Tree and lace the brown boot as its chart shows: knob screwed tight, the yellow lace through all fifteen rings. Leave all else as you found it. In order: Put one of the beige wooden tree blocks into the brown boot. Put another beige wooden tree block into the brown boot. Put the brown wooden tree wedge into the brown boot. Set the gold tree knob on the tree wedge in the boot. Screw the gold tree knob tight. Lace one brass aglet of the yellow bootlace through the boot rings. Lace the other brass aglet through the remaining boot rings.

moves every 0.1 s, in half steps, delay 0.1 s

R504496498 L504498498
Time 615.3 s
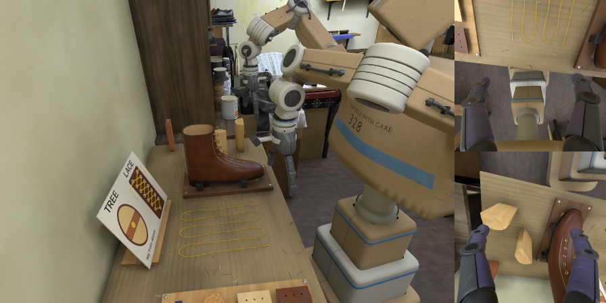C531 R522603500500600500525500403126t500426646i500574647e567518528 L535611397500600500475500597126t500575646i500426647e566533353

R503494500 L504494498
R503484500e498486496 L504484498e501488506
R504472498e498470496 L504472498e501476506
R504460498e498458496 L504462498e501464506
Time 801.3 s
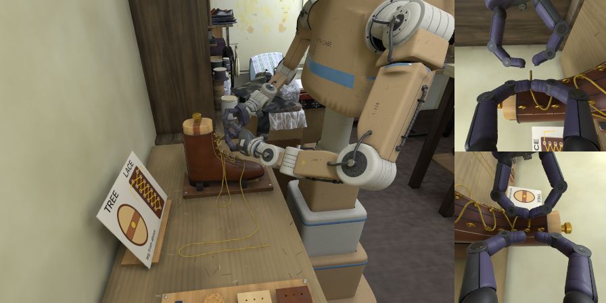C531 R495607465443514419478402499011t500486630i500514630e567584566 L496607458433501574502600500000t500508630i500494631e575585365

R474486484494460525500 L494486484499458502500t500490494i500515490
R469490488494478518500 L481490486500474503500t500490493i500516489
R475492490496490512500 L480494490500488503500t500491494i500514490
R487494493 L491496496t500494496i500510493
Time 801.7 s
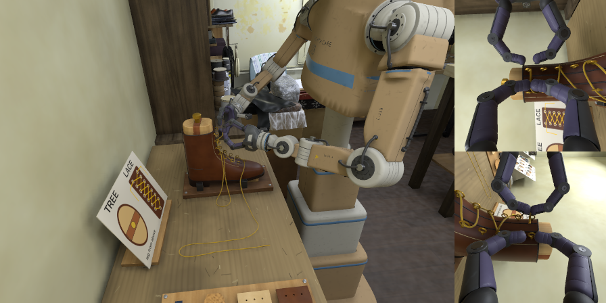C531 R489604462466501406498400499011t500486630i500514630e553579563 L493604454414501552501600500000t500508631i500494632e584590373

R500496497 Lt500495497i500509495
hold
L503498500
R503498500500498500500 L499498502501494498500
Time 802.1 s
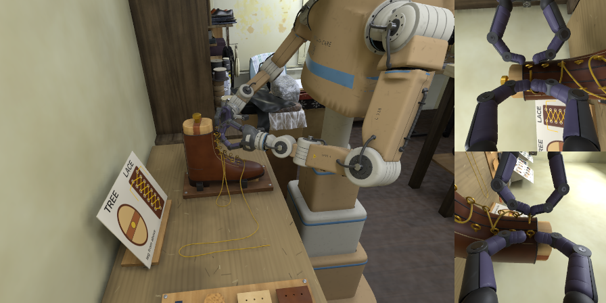C531 R488604461467500405500400500011t500486630i500514630e551579562 L491604454413500550500600500000t500508631i500494632e583591374

R501498498500496500500 L492496504504486501500
R502498501500494500500 L494494505504484501500
R502498501501492498500 L498496506
R503498500501492498500 L498498506
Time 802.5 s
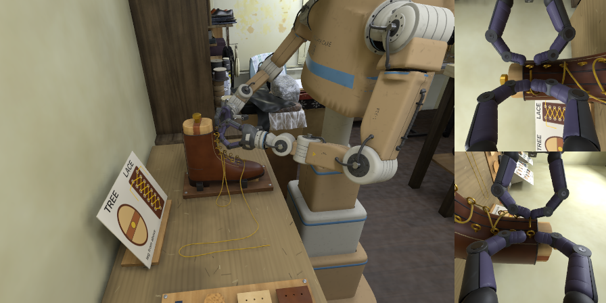C531 R488604461470500405500400500011t500486630i500514630e550578561 L490604454410499543500600502000t500508631i500494632e584592380

R503496500500494500500 L498496506
R503496500500494500500 L499496509
L498496513
L499496514
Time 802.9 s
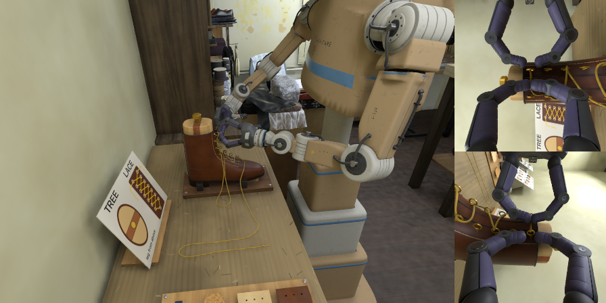C531 R488604461475500403499400500011t500486630i500514630e548577561 L489604456409500542500600502000t500508631i500494632e584592382

L501498513
L501498508
hold
R501498498
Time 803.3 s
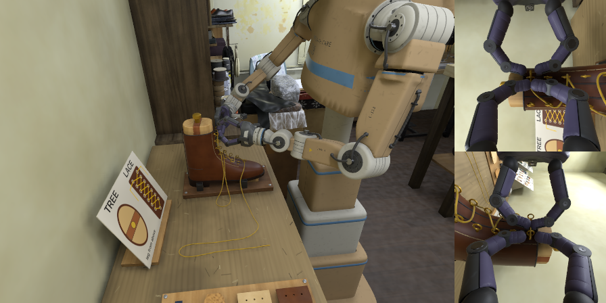C531 R488604461475500403499400500011t500486630i500514630e548577561 L488604459409499542500600502000t500508631i500494632e583593385

hold
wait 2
R503496500t500505500i500495500
hold
Rt500505500
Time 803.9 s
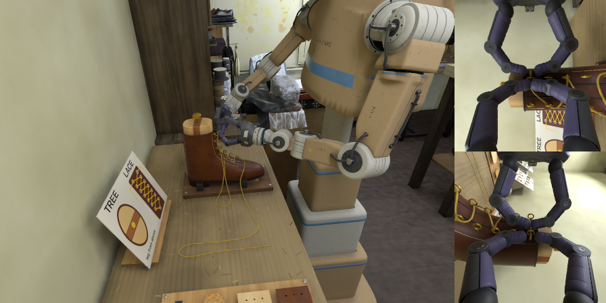C531 R488604461475500403499400500008t500488630i500512631e548577561 L488604459409500543500600502000t500508631i500494632e583593385

Rt500504500i500495500
Rt500503500i500495500
Rt500503500i500495500
Rt500500499i500498499
